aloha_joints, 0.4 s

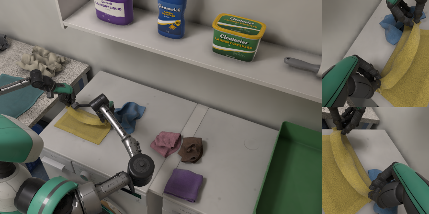R joints 100 37 -76 101 70 -73 34, 572 -39 925, -4 -2 -100, 86 50 -5, 0, tips 16 37 124, 21 51 125, 5 50 126, -13 47 122, -28 49 109. L joints 96 55 -72 105 79 -70 19, 575 157 926, -4 1 -100, -85 52 4, 0, tips 18 -48 121, 23 -59 127, 4 -53 125, -12 -49 122, -27 -50 110. Torso joints 161. Base. Camera -224 -719 2066, 62 30 -72, 44 -90 0
[1.676, 0.955, -1.252, 1.825, 1.370, -1.214, 0.323, 0.00, 0.018, -0.048, 0.121, 0.023, -0.059, 0.127, 0.004, -0.053, 0.125, -0.012, -0.049, 0.122, -0.027, -0.050, 0.110, 1.738, 0.648, -1.333, 1.765, 1.224, -1.271, 0.597, 0.00, 0.016, 0.037, 0.124, 0.021, 0.051, 0.125, 0.005, 0.050, 0.126, -0.013, 0.047, 0.122, -0.028, 0.049, 0.109, 0.161, 0.000, 0.000, 0.000]

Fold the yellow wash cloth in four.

[1.631, 1.034, -1.243, 1.940, 1.391, -1.185, 0.297, 0.00, 0.021, -0.075, 0.105, 0.019, -0.034, 0.115, 0.005, -0.044, 0.120, -0.012, -0.048, 0.122, -0.027, -0.050, 0.110, 1.702, 0.708, -1.331, 1.885, 1.221, -1.257, 0.595, 0.00, 0.020, 0.075, 0.103, 0.019, 0.031, 0.115, 0.005, 0.037, 0.119, -0.013, 0.047, 0.122, -0.028, 0.049, 0.109, 0.161, 0.000, 0.000, 0.000]
